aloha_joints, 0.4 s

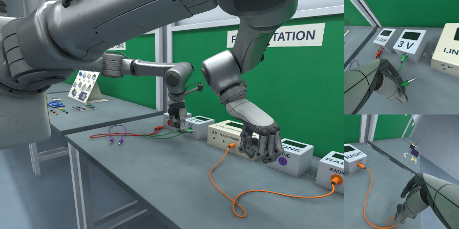R joints 92 89 -103 115 -109 93 -42, 479 -473 133, 5 0 -100, -4 -100 0, 9, tips 17 33 122, 18 69 124, 6 47 80, -11 43 71. L joints 81 20 -72 74 -113 96 -53, 610 -71 65, -13 -32 -94, -50 -79 34, 0, tips 18 -42 121, 19 -64 123, 7 -48 68, -11 -46 60. Torso joints 669. Base. Camera -14 -731 376, 63 73 -25, 76 -65 0
[1.418, 0.347, -1.249, 1.283, -1.971, 1.679, -0.922, 0.00, 0.018, -0.042, 0.121, 0.019, -0.064, 0.123, 0.007, -0.048, 0.068, -0.011, -0.046, 0.060, 1.612, 1.558, -1.797, 2.008, -1.905, 1.626, -0.737, 0.09, 0.017, 0.033, 0.122, 0.018, 0.069, 0.124, 0.006, 0.047, 0.080, -0.011, 0.043, 0.071, 0.669, 0.000, 0.000, 0.000]

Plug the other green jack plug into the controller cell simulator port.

[1.413, 0.190, -1.197, 1.147, -1.887, 1.713, -0.431, 0.00, 0.022, -0.075, 0.101, 0.027, -0.030, 0.096, 0.007, -0.049, 0.068, -0.011, -0.046, 0.061, 1.612, 1.557, -1.796, 2.008, -1.904, 1.626, -0.736, 0.09, 0.017, 0.033, 0.122, 0.018, 0.068, 0.123, 0.006, 0.047, 0.080, -0.011, 0.043, 0.070, 0.670, 0.000, 0.000, 0.000]
